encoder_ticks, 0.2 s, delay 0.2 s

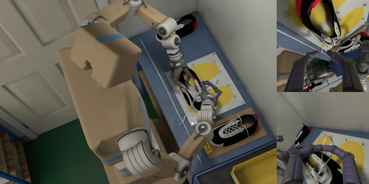R joints 19 7 -33 78 -30 -16 140, 477 27 135, 53 75 -40, 54 -66 -52, 0, tips 0 -7 131, 0 6 130. L joints 66 37 -92 97 -46 -1 -76, 356 98 119, -1 -57 -82, 78 -51 35, 20, tips 0 19 146, 0 -18 146. Torso joints 621. Base. Camera 51 -580 1660, 5 43 -90, 92 -37 -12
2269,2132,1670,2931,1707,1864,3638,0,0,-7,131,0,6,130,2795,2465,999,3156,1519,2035,1182,20,0,19,146,0,-18,146,621,0,0,2048

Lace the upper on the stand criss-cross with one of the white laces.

2154,2039,1704,2962,1911,1804,3690,0,0,-4,129,0,3,129,2795,2465,1000,3155,1519,2038,1183,20,0,18,146,0,-18,146,620,0,0,2048
